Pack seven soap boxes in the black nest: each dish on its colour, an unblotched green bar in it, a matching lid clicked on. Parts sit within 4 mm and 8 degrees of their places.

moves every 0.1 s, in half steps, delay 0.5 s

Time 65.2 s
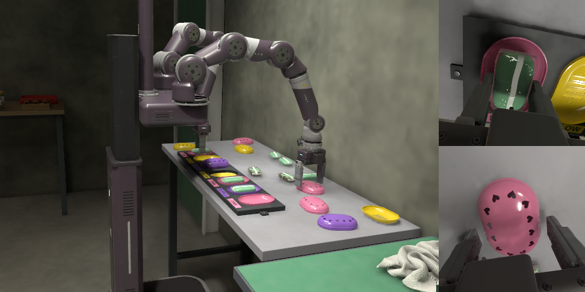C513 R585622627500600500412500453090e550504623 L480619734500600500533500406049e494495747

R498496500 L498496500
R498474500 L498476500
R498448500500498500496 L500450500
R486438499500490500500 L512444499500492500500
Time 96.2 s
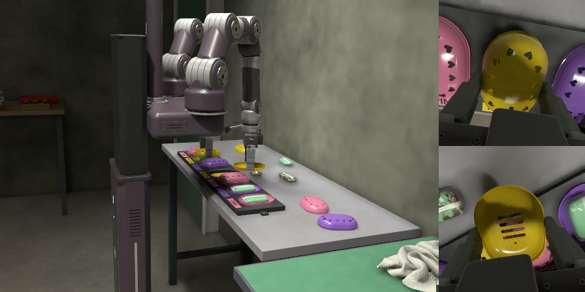C513 R526610644500600499507499400084e515485628 L488614709500600500532500405077e491488715

R487534509
R498524502
hold
hold
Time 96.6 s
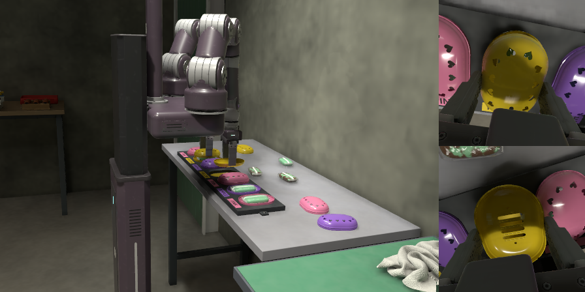C513 R510610656501600500526499403084e505487634 L487614709500600500533500406077e491488715

hold
L496504498
L496508498
L496512498
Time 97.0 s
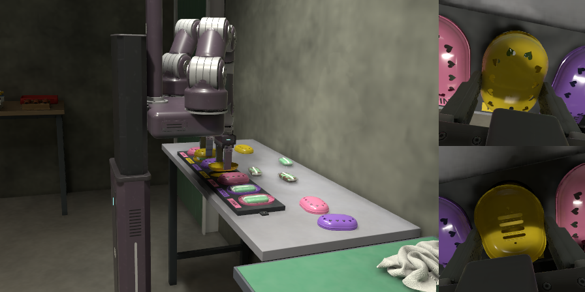C513 R506616659500600499533499406084e502492637 L488614709500600499533500406077e491488715

R500500498 L498512498
R500512496502498500500 L500510498
R498524496 L500506498
R498526496 L502502498
R498522496 L506502500500500498500
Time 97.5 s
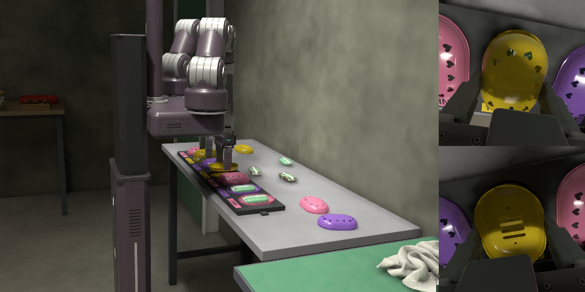C513 R506616659500600499533500405084e502492637 L487615709500600499533500406077e491489715

R500514498 L504504500
R500508498500500500510 L498504498502498500510
R500502498500500500509 L498502498502498500509
L498500498500500500500
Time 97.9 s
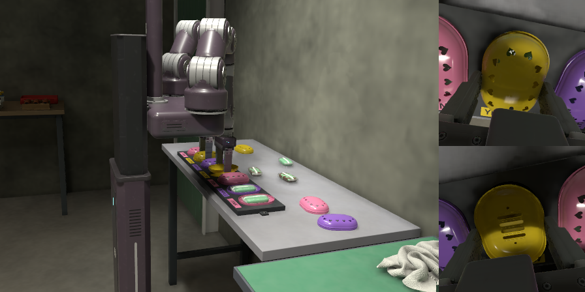C513 R506618659500600500533500406084e502494638 L487618709499600500533500406077e492492716

hold
hold
hold
R498496498 L500494496
